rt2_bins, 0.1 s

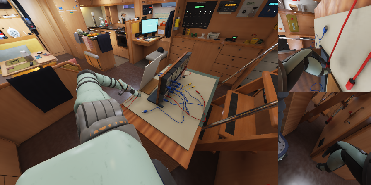R 132 -339 591, 0 0 -100, 99 17 0, 13, tips 13 22 105, 13 57 105, 6 37 62. L 309 613 880, 62 26 -74, -38 92 0, 1, tips 12 -30 105, 13 -51 106, 5 -37 54. Base. Head 62 42. Camera 52 76 1467, 32 66 -68, 88 -47 -4

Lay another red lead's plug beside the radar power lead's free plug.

0 128 128 128 128 128 128 215 128 128 128 128 128 128 128 128 128 127 121 134 128 128 142 255 128 127 128 129 129 128 128 128 128 128 128 128 128 128
